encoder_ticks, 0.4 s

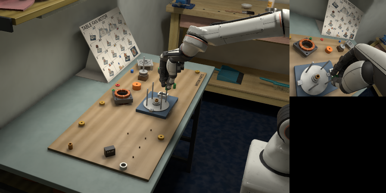R joints -3 -8 118 -54 56 54, 566 -69 125, 4 -4 -100, 71 -70 5, 1, tips 22 56 176, 34 78 178, 9 79 178, -14 61 79, -31 59 72. Torso joints 335. Base. Camera 213 1103 766, 31 -81 -50, -92 -38 4
2017,1952,3394,1429,2683,2662,1,22,56,176,34,78,178,9,79,178,-14,61,79,-31,59,72,335,0,0,2048

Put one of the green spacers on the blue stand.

2016,1984,3447,1393,2608,2766,0,22,63,174,33,74,177,9,75,176,-14,61,80,-30,59,73,335,0,0,2048
